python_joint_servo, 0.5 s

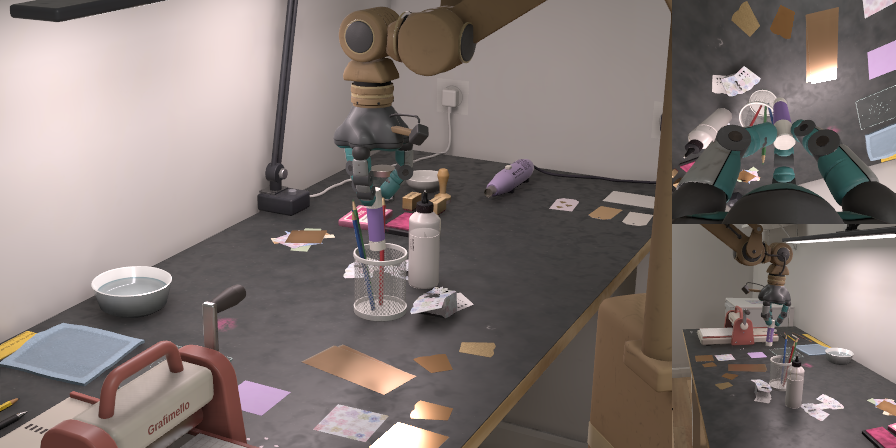R joints -45 31 123 2 92 -38, 424 403 982, -5 1 -100, 12 99 0, 17, tips 0 -19 118, 17 10 123, -16 9 122. Torso joints 77. Camera -1038 844 1462, 91 -24 -33, -26 -97 -1
arm.servo_j([-0.780, 0.546, 2.151, 0.043, 1.603, -0.668])
arm.gripper.move(0.017)
arm.move_thumb(0.000, -0.019, 0.118)
arm.move_index(0.017, 0.010, 0.123)
arm.move_middle(-0.016, 0.009, 0.122)
torso.move(0.077)

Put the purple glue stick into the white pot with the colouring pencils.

arm.servo_j([-0.681, 0.619, 2.171, 0.026, 1.615, -0.606])
arm.gripper.move(0.002)
arm.move_thumb(0.000, -0.014, 0.115)
arm.move_index(0.007, 0.003, 0.116)
arm.move_middle(-0.006, 0.003, 0.116)
